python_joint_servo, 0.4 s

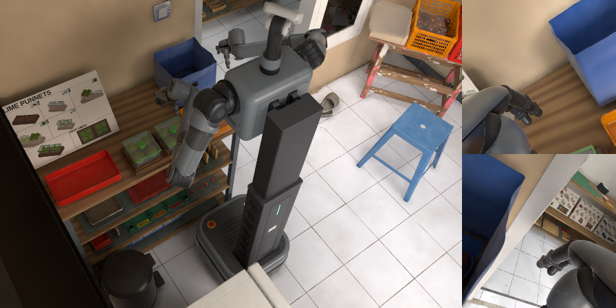R joints 35 56 -63 105 25 -67 83, 574 -206 138, -8 3 -100, 96 -28 -9, 96, tips 17 -13 122, 29 104 124, 6 107 125, -13 40 67. L joints -14 34 -30 137 -3 -84 52, 408 203 191, -6 -3 -100, -98 -21 6, 85, tips 17 3 124, 28 -99 125, 6 -98 125, -13 -40 67. Torso joints 863. Base. Camera -755 814 1726, 43 -37 -82, -57 -82 7
right.servo_j([0.615, 0.970, -1.103, 1.837, 0.431, -1.175, 1.445])
right.gripper.move(0.096)
right.move_thumb(0.017, -0.013, 0.122)
right.move_index(0.029, 0.104, 0.124)
right.move_middle(0.006, 0.107, 0.125)
right.move_ring(-0.013, 0.040, 0.067)
left.servo_j([-0.242, 0.599, -0.515, 2.395, -0.059, -1.467, 0.905])
left.gripper.move(0.085)
left.move_thumb(0.017, 0.003, 0.124)
left.move_index(0.028, -0.099, 0.125)
left.move_middle(0.006, -0.098, 0.125)
left.move_ring(-0.013, -0.040, 0.067)
torso.move(0.863)
base.move(0.000, 0.000, 0.000)

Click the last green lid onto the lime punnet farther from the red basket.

right.servo_j([0.616, 0.969, -1.104, 1.834, 0.432, -1.174, 1.444])
right.move_thumb(0.017, -0.012, 0.122)
right.move_index(0.029, 0.106, 0.124)
right.move_middle(0.006, 0.106, 0.125)
left.servo_j([-0.145, 0.551, -0.520, 2.355, -0.043, -1.569, 0.929])
left.gripper.move(0.096)
left.move_thumb(0.017, 0.012, 0.122)
left.move_index(0.030, -0.106, 0.123)
left.move_middle(0.006, -0.107, 0.125)
